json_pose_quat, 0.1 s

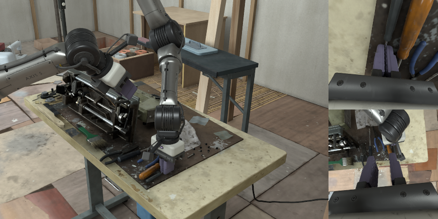R 347 55 300, -2 67 -74, 100 3 0, 24. L 379 175 18, 0 0 -100, -100 -7 0, 3. Camera 1044 -419 640, -68 59 -43, 65 76 1
{"right": {"position": [0.347, 0.055, 0.300], "rotation": [0.258, -0.649, -0.671, -0.250], "gripper": 0.024}, "left": {"position": [0.379, 0.175, 0.018], "rotation": [0.001, -0.731, 0.682, 0.000], "gripper": 0.003}}

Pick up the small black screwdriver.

{"right": {"position": [0.348, 0.057, 0.298]}, "left": {"position": [0.379, 0.175, 0.028], "rotation": [0.001, -0.732, 0.682, 0.000], "gripper": 0.000}}
